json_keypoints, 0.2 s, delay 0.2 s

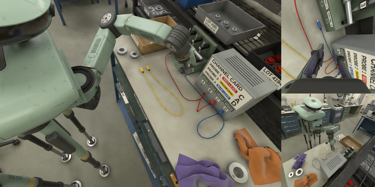R 704 -111 122, 52 -7 -85, 77 -41 50, 27. Base. Camera 223 -391 651, 33 44 -84, 85 -52 6
{"arm": {"points": [641.3, -102.5, 224.0, 685.6, -101.1, 110.1, 721.4, -120.1, 133.3]}, "base": [0.0, 0.0, 0.000]}

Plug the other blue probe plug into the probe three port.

{"arm": {"points": [706.5, -67.9, 205.6, 710.5, -54.2, 84.2, 755.8, -60.6, 94.0]}, "base": [0.1, 0.0, 0.000]}
